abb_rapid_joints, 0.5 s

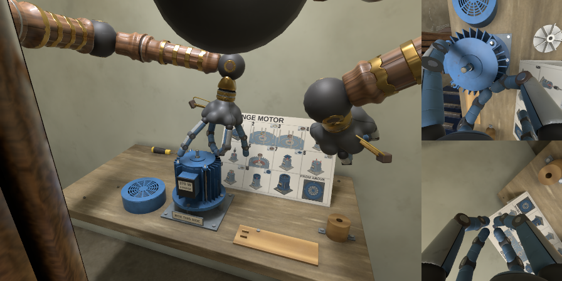R joints 73 103 -130 146 4 -75 11, 579 -412 288, 78 -26 -57, 12 95 -27, 19, tips 0 -19 179, 19 0 178, 0 19 178, -20 0 178. L joints 16 83 -102 96 89 -88 -55, 583 -33 194, -15 14 -98, 71 71 -1, 3, tips 0 11 162, 120 0 175, 1 -12 163, -119 0 176. Torso joints 418. Base. Camera -138 -316 569, 85 35 -39, 37 -93 -2
T_ROB_R: MoveAbsJ [72.8,103.5,-130.4,145.7,4.4,-75.4,11.1], vmax, fine, tool0;
T_ROB_R: g_MoveTo 19.0;
T_ROB_R: Set_thumb [0.0,-19.3,178.6];
T_ROB_R: Set_index [19.2,-0.2,178.4];
T_ROB_R: Set_middle [0.2,19.3,178.3];
T_ROB_R: Set_ring [-19.6,-0.5,178.3];
T_ROB_L: MoveAbsJ [15.8,83.4,-101.5,95.5,89.2,-88.5,-54.5], vmax, fine, tool0;
T_ROB_L: g_MoveTo 3.3;
T_ROB_L: Set_thumb [0.0,11.3,162.3];
T_ROB_L: Set_index [120.4,0.1,174.8];
T_ROB_L: Set_middle [1.3,-11.6,162.9];
T_ROB_L: Set_ring [-118.9,-0.1,175.6];
Set_torso [418.0];
Set_base [0.0,0.0,0.0];

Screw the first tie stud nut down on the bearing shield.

T_ROB_R: MoveAbsJ [72.8,103.4,-130.4,145.6,4.4,-75.4,11.1], vmax, fine, tool0;
T_ROB_R: g_MoveTo 19.2;
T_ROB_R: Set_thumb [0.0,-19.4,178.6];
T_ROB_R: Set_index [19.4,-0.2,178.5];
T_ROB_R: Set_middle [0.2,19.3,178.2];
T_ROB_R: Set_ring [-19.9,-0.4,178.4];
T_ROB_L: MoveAbsJ [17.2,85.0,-103.4,101.1,83.9,-84.5,-107.4], vmax, fine, tool0;
T_ROB_L: g_MoveTo 0.0;
T_ROB_L: Set_thumb [0.0,4.7,157.6];
T_ROB_L: Set_index [116.1,0.1,176.6];
T_ROB_L: Set_middle [-0.2,-3.7,157.3];
T_ROB_L: Set_ring [-115.9,-0.2,177.1];
Set_torso [418.9];
Set_base [0.1,0.0,0.0];
